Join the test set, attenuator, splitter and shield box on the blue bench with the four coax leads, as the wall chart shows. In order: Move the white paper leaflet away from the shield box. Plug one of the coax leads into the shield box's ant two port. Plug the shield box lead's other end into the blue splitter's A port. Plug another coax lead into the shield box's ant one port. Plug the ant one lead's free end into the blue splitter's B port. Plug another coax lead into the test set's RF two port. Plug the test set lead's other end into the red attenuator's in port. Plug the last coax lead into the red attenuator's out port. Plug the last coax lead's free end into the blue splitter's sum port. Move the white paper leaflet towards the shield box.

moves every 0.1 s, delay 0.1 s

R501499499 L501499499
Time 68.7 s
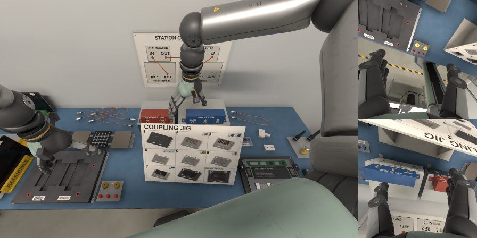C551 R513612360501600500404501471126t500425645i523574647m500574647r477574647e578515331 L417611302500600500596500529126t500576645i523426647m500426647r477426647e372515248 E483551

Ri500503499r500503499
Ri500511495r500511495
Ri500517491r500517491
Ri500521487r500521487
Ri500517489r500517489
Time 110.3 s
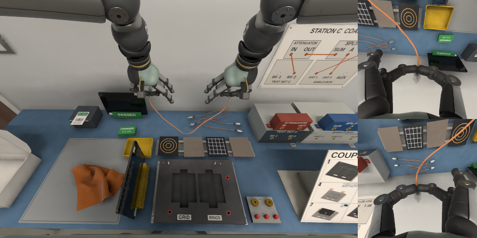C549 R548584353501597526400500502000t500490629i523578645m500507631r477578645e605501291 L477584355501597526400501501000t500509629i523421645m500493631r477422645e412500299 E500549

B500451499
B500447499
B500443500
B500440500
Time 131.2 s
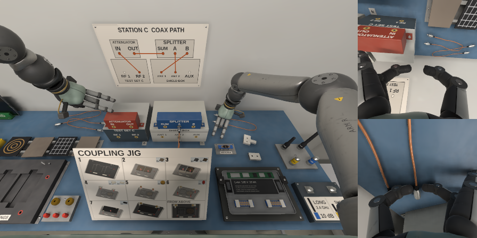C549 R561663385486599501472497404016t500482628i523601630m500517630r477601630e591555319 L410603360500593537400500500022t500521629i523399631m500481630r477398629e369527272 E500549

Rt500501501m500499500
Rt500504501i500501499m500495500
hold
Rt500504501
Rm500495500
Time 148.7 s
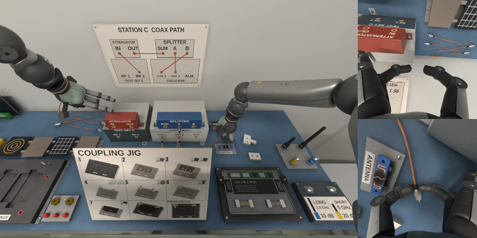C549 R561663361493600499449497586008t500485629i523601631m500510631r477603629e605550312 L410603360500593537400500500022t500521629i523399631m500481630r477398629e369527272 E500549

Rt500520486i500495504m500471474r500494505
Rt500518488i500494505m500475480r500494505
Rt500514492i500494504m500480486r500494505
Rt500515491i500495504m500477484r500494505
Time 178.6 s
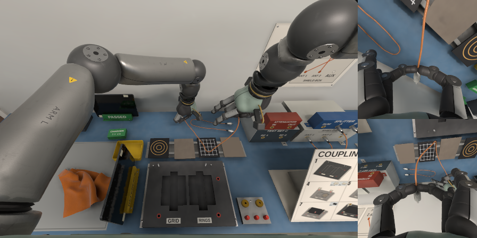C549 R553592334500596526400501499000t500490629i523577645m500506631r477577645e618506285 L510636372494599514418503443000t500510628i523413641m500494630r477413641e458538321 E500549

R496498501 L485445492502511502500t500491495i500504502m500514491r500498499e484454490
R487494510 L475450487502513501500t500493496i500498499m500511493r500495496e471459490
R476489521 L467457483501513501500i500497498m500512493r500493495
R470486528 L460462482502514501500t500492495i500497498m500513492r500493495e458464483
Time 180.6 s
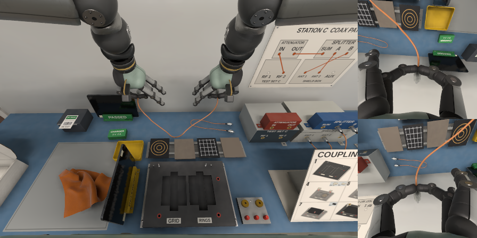C549 R537585351500597526400500499000t500490629i523577645m500506631r477577645e600501296 L467584352500597525400500499000t500510629i523416643m500494631r477413641e406499294 E500549

Li500501500r500504502
hold
hold
Li500503501r500502501 B500499500
B500493500
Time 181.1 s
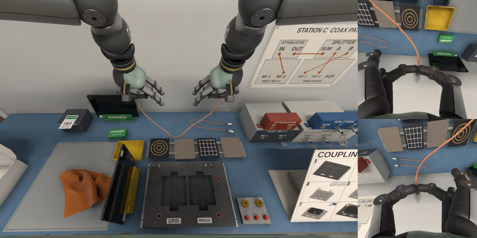C549 R537585351500597526400500499000t500490629i523577645m500506631r477577645e600501296 L467584352500597525400500499000t500510629i523419644m500494631r477419644e406499294 E500549

B500484501
B500475501
B500466501
B500459501
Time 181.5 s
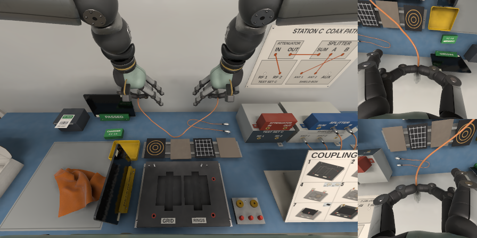C549 R538585351501597526400501499000t500490629i523577645m500506631r477577645e600501296 L468584352500597525400500499000t500510629i523421645m500494631r477420645e406499294 E500549

B499452502
B499447502
R500499498 B499442502
B500438502
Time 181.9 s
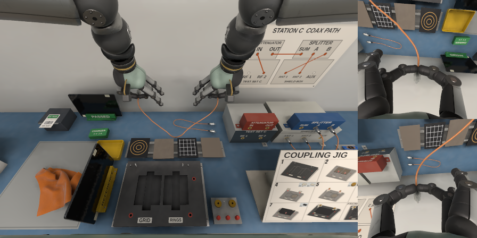C549 R537585351500597526400501499000t500490629i523577645m500506631r477577645e597501296 L468584352500597525400500499000t500510629i523421645m500494631r477420645e404499294 E500549

B500434502
B500431503
B499430503
B499431502
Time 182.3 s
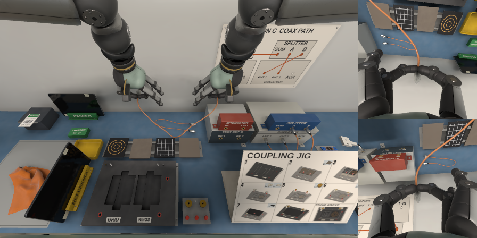C549 R537585351500597526400500499000t500490629i523577645m500506631r477577645e600501295 L467584352500597525400500499000t500510629i523421645m500494631r477420645e406499294 E500549

B499430502
B500432503
L499500499 B500435503
B500439502
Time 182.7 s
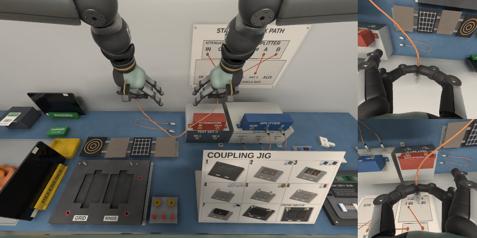C549 R537585351500596526400500499000t500490629i523577645m500506631r477577645e600501296 L467584352500597525400500499000t500510629i523421645m500494631r477420645e406499295 E500549

B499444501
B500450501
B500456502
B500463502
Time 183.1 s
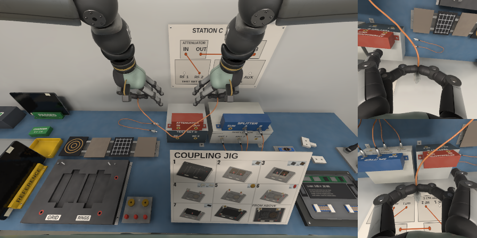C549 R537585351500597526400500499000t500490629i523577645m500506631r477577645e597501296 L467584352499597525400500499000t500510629i523421645m500494631r477420645e403499294 E500549

B499471501
B500480500
B500488500
hold
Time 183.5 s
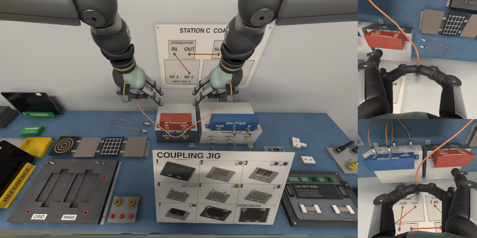C549 R537585351500597526400500499000t500490629i523577645m500506631r477577645e598501296 L467584352499597525400500499000t500510629i523421645m500494631r477420645e404499294 E500549

hold
hold
hold
hold
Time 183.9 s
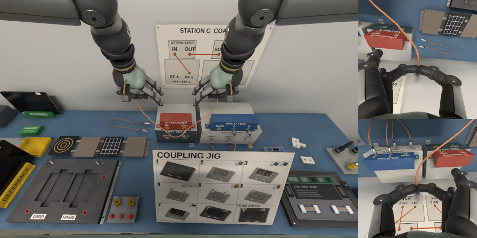C549 R537585351500597526400501499000t500490629i523577645m500506631r477577645e601501296 L467584352500597525400500499000t500510629i523421645m500494631r477420645e407499294 E500549

R489513492499500500500 L490507494499500500500
R475527485497500500500 L477516490498501500500
R464536481496500500500 L466523487497501500500
R461539480496500500500 L463525486496501500500
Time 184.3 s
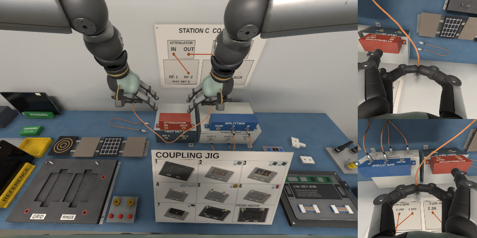C549 R530592347500597523400500499000t500490629i523577645m500506631r477577645e596502299 L461589349500597523400500500000t500510629i523421645m500494631r477420645e401502293 E500549

R463542479495499500500e468517524 L466524486497501500500
R468545481496500501500e468520523 L471521487497501500500e478513490
R475549484496500501500t500512492m500481486e471526523 L478515489497501500500
R481553487496500501500e475532522 L485511491
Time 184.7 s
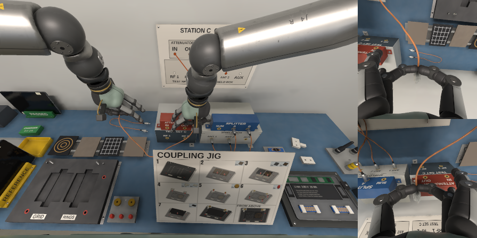C549 R516612339500599517400500499000t500490629i523577645m500506631r477577645e584509310 L447599344500598518400500501000t500510629i523421645m500494631r477420645e391508289 E500549

R488556492497500501500t500514490m500478483e480536520 L492506495
R494557496498500500500t500516488m500475480e485536517
R499555498498499500500t500518486m500473476 L501499499
R501549499t500520484m500470473
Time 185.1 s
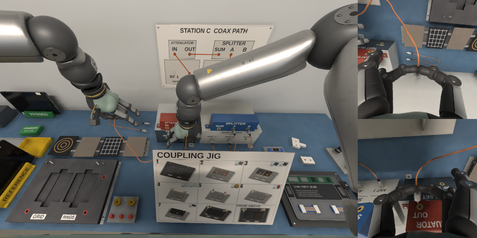C549 R510637336500599512400501498000t500490629i523577645m500506631r477577645e574524318 L444602342500598518400500501000t500510629i523421645m500494631r477420645e387511287 E500549

R501540499499500501500t500522482m500468469
R501531499
R501517499t500520484m500469471
Rt500517487i500497502m500472477r500497501
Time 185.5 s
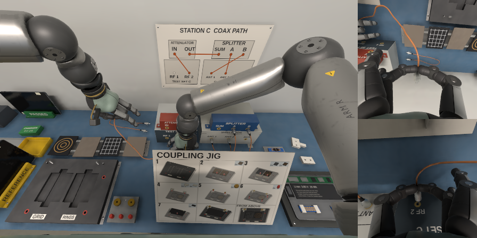C549 R510653336500599510400500498000t500491629i523577645m500507632r477577645e571537322 L444602342500598518400500501000t500510629i523421645m500494631r477420645e386511287 E500549

Rt500514490i500495502m500477482r500494502
Rt500511493m500481487r500496502
Ri500499500r500500501
Ri500502499r500503499
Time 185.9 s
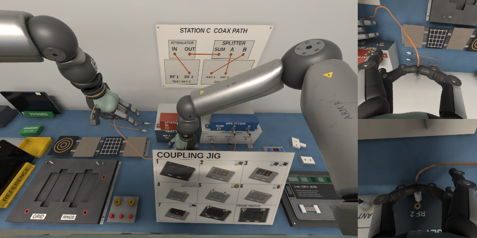C549 R510653336500599511400500498000t500490630i523573647m500506632r477573647e571538322 L444602342500598518400500501000t500510629i523421645m500494631r477420645e387511287 E500549

R501499500 L502499499
R502499500i500503499r500502499 L503499499
hold
hold
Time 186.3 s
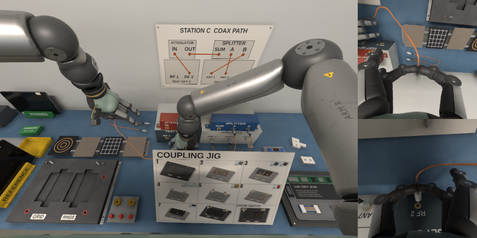C549 R510653336500599511400500498000t500490630i523576646m500506632r477576646e571538322 L444602342500598518400500501000t500510629i523421645m500494631r477420645e387511287 E500549

hold
R502500503498500500500
R503501508497500500500
R503501511497500500500e497499500
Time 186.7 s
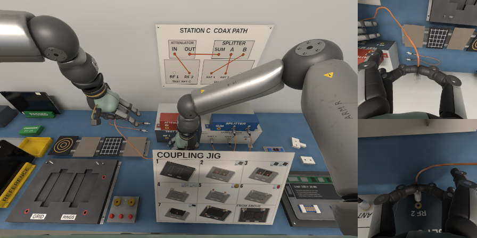C549 R511653337500600509400500498000t500490630i523576645m500506632r477577646e571538322 L444602342500598518400500501000t500510629i523421645m500494631r477420645e387511287 E500549

R502501510498500500500e496499500
R502500509499500500500
R501499507
R501498505t500513491i500501500m500480485r500501500
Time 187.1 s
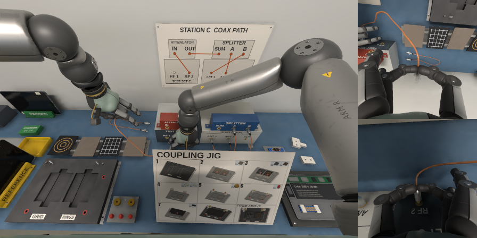C549 R511654341500600506400500498000t500490630i523576645m500506632r477577646e570538322 L444601342500598518400500501000t500510629i523421645m500494631r477420645e387510287 E500549

Rt500515490m500477482
Rt500517487m500474478
Rt500519486m500472475
Rt500520483m500469471
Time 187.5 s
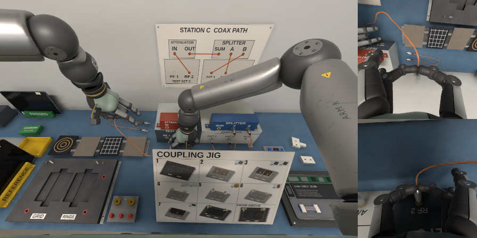C549 R511654342500600505400500498000t500490630i523578645m500507632r477578645e570538323 L444601343500598518400500501000t500510629i523421645m500494631r477420645e387510287 E500549

Rt500522482m500467468
R501496503501501500500
R500494504502501500500
R500492505504501500500t500522481
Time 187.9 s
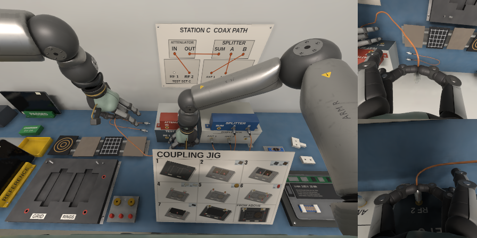C549 R511653342500600506400500498000t500491630i523578645m500507632r477578646e570538323 L444601343500598518400500501000t500510629i523421645m500494631r477420645e387510287 E500549

R500491506504500500500
R499491506504500500500
R499490507504501500500m500466467
R499490509504501501500
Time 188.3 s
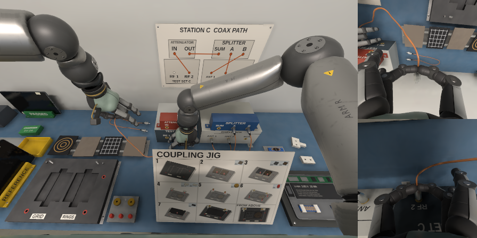C549 R511652342501600509400501498000t500491630i523578645m500507633r477578646e570537322 L444601343500598518400500501000t500510629i523421645m500494631r477420645e387510287 E500549

R499492510
R499493512t500523480m500465465
R499494513
R499495513
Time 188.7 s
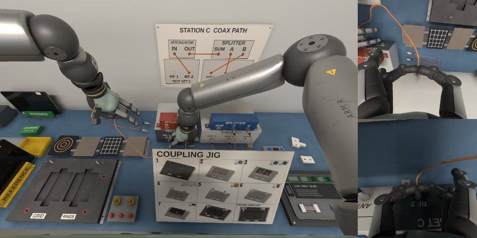C548 R511651343500599510400500499000t500490631i523578645m500507633r477578646e570536323 L444601343500598518400500501000t500510629i523421645m500494631r477420645e387510288 E500549

R500495511
hold
hold
R499495511504500500500
R499495512
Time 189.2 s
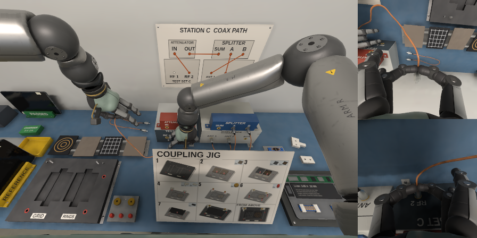C548 R511651344500599510400500499000t500490631i523578645m500507633r477578646e570536323 L444601343500598518400500501000t500510629i523421645m500494631r477420645e387510288 E500549

hold
R499494513
hold
R499494513504500501500
hold
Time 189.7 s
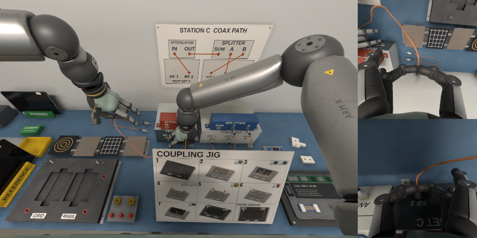C548 R511651344501599511400501498000t500490631i523578645m500506633r477578646e570536323 L444601343500598518400500501000t500510629i523421645m500494631r477420645e387511288 E500549

hold
R500495509
R500496505
R500497501
